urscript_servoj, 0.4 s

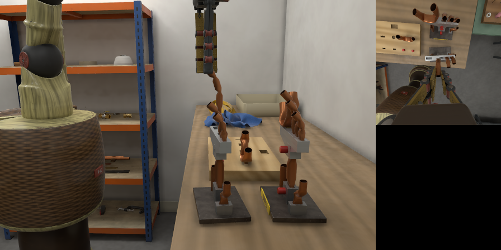R joints 24 16 19 75 1 70 -39, 608 -256 327, 0 2 -100, 25 -97 -2, 13. Torso joints 260. Camera 690 -921 345, -18 96 -22, 98 18 -2
servoj([0.4260, 0.2860, 0.3298, 1.3129, 0.0210, 1.2159, -0.6860])
rq_move(229)
set_torso([0.260])

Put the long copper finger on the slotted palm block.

servoj([0.4394, 0.3005, 0.3483, 1.3191, 0.0132, 1.1701, -0.7028])
rq_move(255)
